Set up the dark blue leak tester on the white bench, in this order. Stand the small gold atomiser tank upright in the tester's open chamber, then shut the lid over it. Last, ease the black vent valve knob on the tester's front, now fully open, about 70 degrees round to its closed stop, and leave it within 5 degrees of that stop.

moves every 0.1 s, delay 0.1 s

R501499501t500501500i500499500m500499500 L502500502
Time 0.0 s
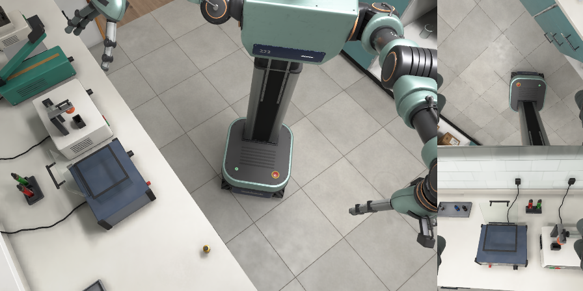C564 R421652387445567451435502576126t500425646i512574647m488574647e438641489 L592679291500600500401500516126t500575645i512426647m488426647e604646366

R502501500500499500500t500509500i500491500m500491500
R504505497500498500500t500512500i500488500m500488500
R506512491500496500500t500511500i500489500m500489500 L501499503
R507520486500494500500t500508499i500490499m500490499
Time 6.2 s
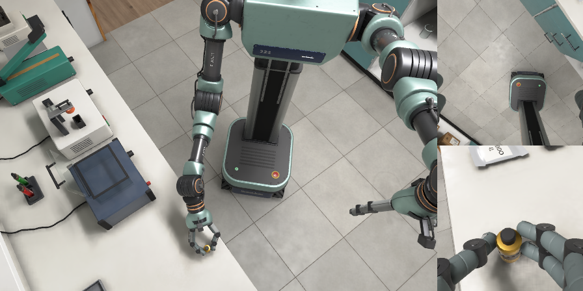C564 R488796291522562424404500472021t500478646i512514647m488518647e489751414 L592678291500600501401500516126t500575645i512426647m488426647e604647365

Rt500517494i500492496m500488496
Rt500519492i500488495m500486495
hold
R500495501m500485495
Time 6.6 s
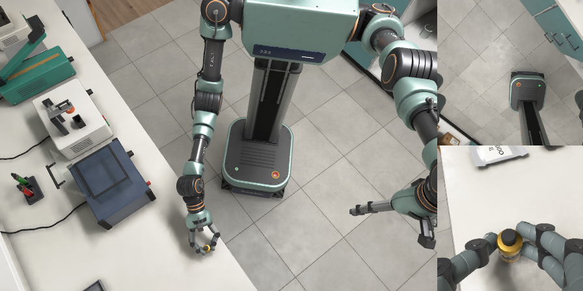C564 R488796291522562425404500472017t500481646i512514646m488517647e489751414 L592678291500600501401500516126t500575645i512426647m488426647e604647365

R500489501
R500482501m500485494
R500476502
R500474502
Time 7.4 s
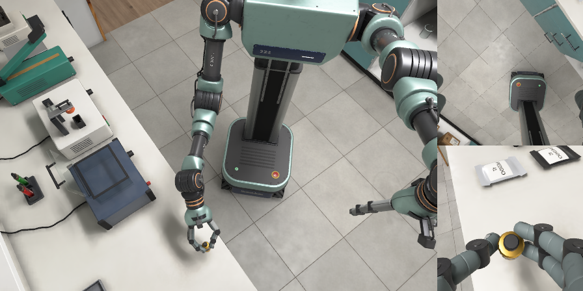C564 R488783291522562425404500472015t500483645i512512646m488517647e489751414 L592678291500600501401500516126t500575645i512426647m488426647e604647365

hold
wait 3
R501498502
Rt500516494i500491497m500484494
hold
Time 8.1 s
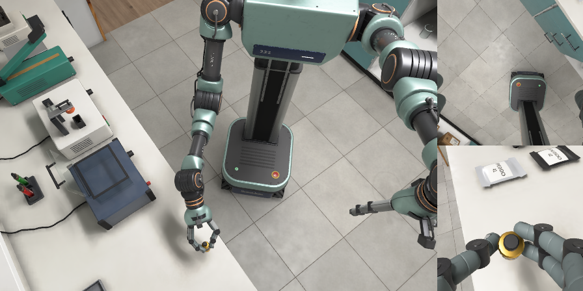C564 R488783291522562424404500472015t500483645i512512646m488517647e489751415 L592678291500600501401500516126t500575645i512426647m488426647e604647365

hold
R496496504500501500500
R491493506501502501500
R484488510503503501500
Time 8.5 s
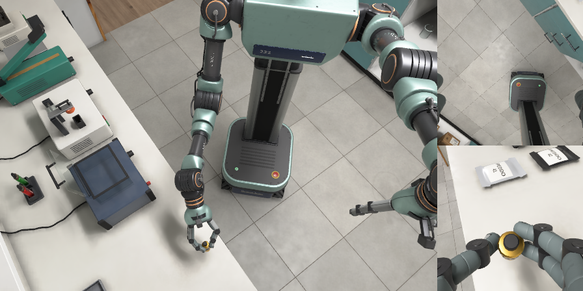C564 R487782292521562424404500473015t500483645i512512646m488517647e488752415 L592679291500600501401500516126t500575645i512426647m488426647e604647365

R477484513503505500500
R469479518503508501500
R464475522503509501500
R461471523502510500500
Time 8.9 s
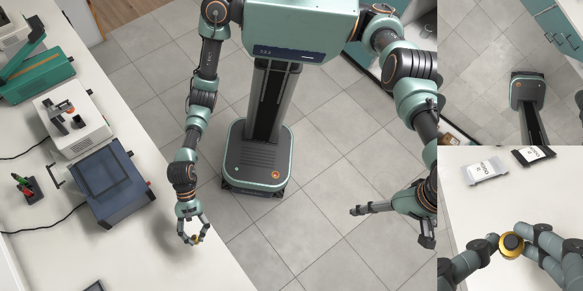C564 R475775298513566426402500482015t500483645i512512646m488517647e480753420 L592679291500600501401500516126t500575645i512426647m488426647e604647365

R461471524501510500500
R461471525501510500500
R460470526500511500500
R461471525500511500500
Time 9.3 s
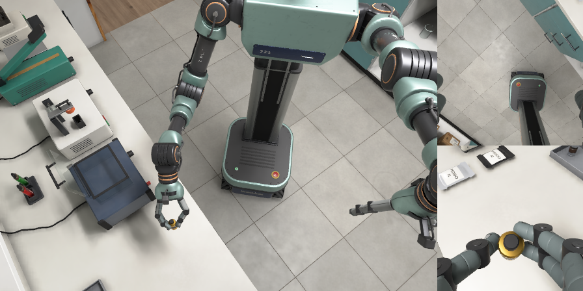C564 R457762309502567426400500498015t500483645i512512646m488517647e466751427 L592678291500600501401500516126t500575645i512426647m488426647e604647365

R460471526500512500500
R461472526500512500500
R460472527500512501500
R460475527500512500500
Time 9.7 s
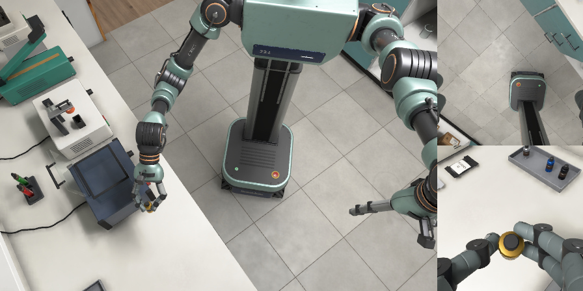C564 R441752318490567426401500514015t500483645i512512646m488517647e453746434 L591678291500600501401500516126t500575645i512426647m488426647e604647365

R459476528500513500500
R458480528500513500500
R457485528500514501500
R457494527500515501500
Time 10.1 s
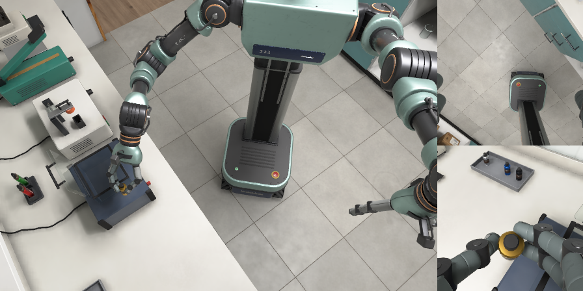C564 R419741331474567430406500535015t500483645i512512646m488517647e432728449 L591678291500600501401500516126t500575645i512426647m488426647e604647365

R459503525500514500500t500515494m500483493
R465509521500512500500t500513495i500493497m500485494
R472511516500509500500t500511496i500495498m500487495
R482509511500506501500
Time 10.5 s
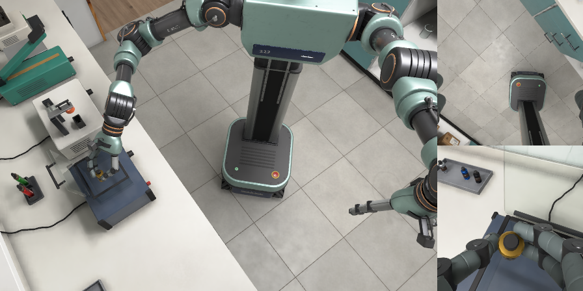C564 R402744341461567437415500552015t500483645i512512646m488517647e425716457 L591678291500600500401500516126t500575645i512426647m488426647e604647365

R490505507500504501500
R496502505t500511496
hold
hold
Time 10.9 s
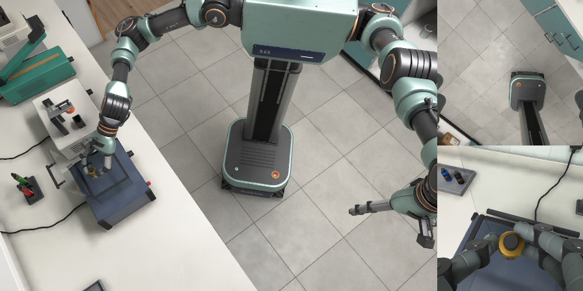C564 R397746343458567439417500556015t500482645i512512646m488517647e425715458 L591679291500600501401500516126t500575645i512426647m488426647e604647365

hold
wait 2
R502498501
hold
R502498502
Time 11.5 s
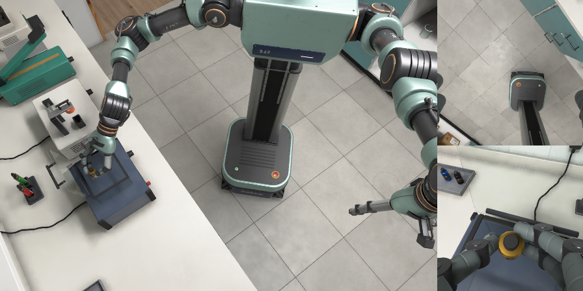C564 R398746343458567439417500556015t500482645i512512646m488517647e425716458 L591679291500600501401500516126t500575645i512426647m488426647e604647365

hold
hold
R501502502
R501507502
R501513502
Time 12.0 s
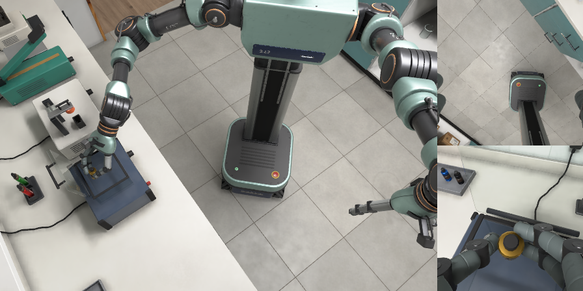C564 R398747343458567439417500556015t500482645i512512646m488517647e425716458 L591678291500600501401500516126t500575645i512426647m488426647e604647365

R502519502
R502522502
R501522503
R501521502
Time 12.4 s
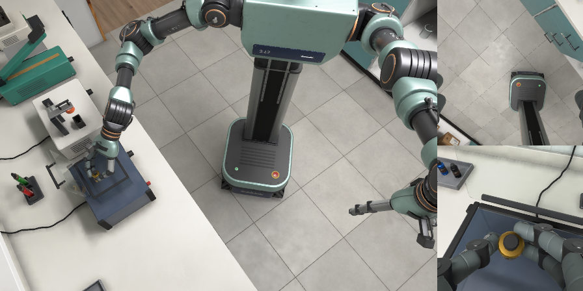C564 R398757343458567439417500556015t500482645i512512646m488517647e429723459 L591678291500600501401500516126t500575645i512426647m488426647e604647365

R502519501
R502515502
R501510502
R501505501
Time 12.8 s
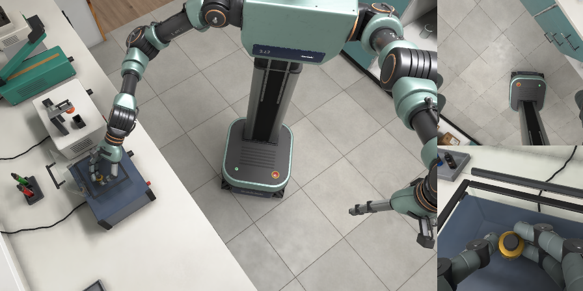C564 R398765343458567439417500556015t500482645i512512646m488517647e432728459 L591678291500600501401500516126t500575645i512426647m488426647e604647365

R501502501
hold
R501499502t500508497i500496498m500490496
Rt500503499i500499499m500496499
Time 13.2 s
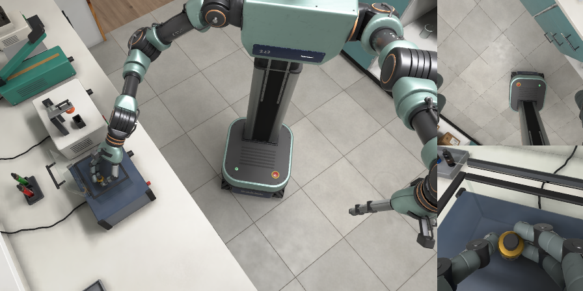C564 R398766343458567439417500556015t500482645i512512646m488517647e432729459 L591678291500600501401500516126t500575645i512426647m488426647e604647365

Rt500499500i500501500m500501500
Rt500498500i500502500m500502500
Rt500497500i500503500m500503500
Ri500503500
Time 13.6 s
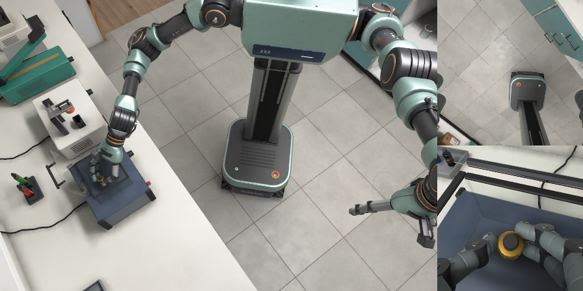C564 R398766343458567439417500556020t500480646i512514646m488519647e432729459 L591679291500600501401500516126t500575645i512426647m488426647e604647365

R502499501
Rt500501500
R501497501t500501500
R501494501
